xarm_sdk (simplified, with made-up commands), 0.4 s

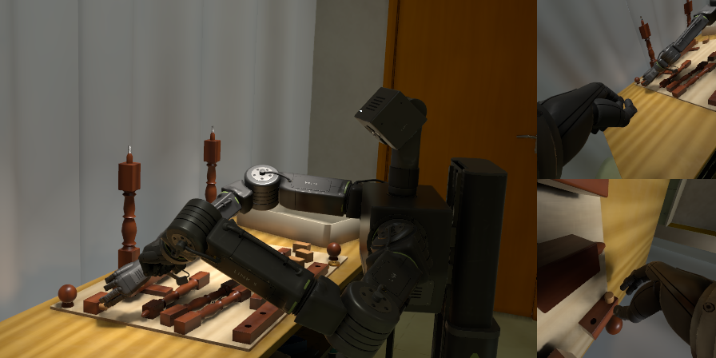R 707 -15 56, 75 -36 -56, 31 93 -18, 27, tips 13 19 104, 20 59 105, 5 59 105, -8 34 55, -18 33 50. L 494 362 239, -2 -40 -92, -77 59 -24, 0, tips 29 -55 86, 17 -35 54, 4 -34 54, -8 -32 50, -18 -31 46. Base. Camera 261 1556 658, 6 -98 -19, -100 -6 4
right.set_servo_cartesian([706.8, -14.7, 55.9, -161.9, 53.8, 176.6])
right.set_gripper_position(283)
right.move_thumb(12.7, 19.4, 104.1)
right.move_index(19.7, 58.6, 105.4)
right.move_middle(5.2, 59.1, 105.0)
right.move_ring(-8.4, 33.8, 55.4)
right.move_little(-18.0, 33.0, 49.9)
left.set_servo_cartesian([494.3, 361.6, 238.8, -165.3, -18.4, -132.1])
left.set_gripper_position(0)
left.move_thumb(29.3, -54.8, 85.8)
left.move_index(16.9, -35.3, 53.8)
left.move_middle(4.4, -33.7, 53.6)
left.move_ring(-7.9, -31.7, 49.6)
left.move_little(-18.5, -31.3, 45.6)
base.move(0.0, 0.0, 0.0)

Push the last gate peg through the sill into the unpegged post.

right.set_servo_cartesian([712.8, -18.7, 47.6, -162.7, 53.8, 175.7])
right.set_gripper_position(282)
right.move_thumb(12.7, 20.1, 104.3)
right.move_index(19.8, 58.8, 105.4)
right.move_middle(5.2, 59.3, 105.0)
right.move_ring(-8.5, 33.3, 55.5)
right.move_little(-17.6, 32.2, 49.9)
left.set_servo_cartesian([494.3, 361.4, 238.8, -165.3, -18.4, -132.1])
left.move_thumb(28.9, -55.6, 85.8)
left.move_index(16.9, -35.3, 53.7)
left.move_middle(4.6, -34.0, 53.9)
left.move_little(-18.4, -31.3, 45.5)
base.move(0.1, 0.1, 0.0)
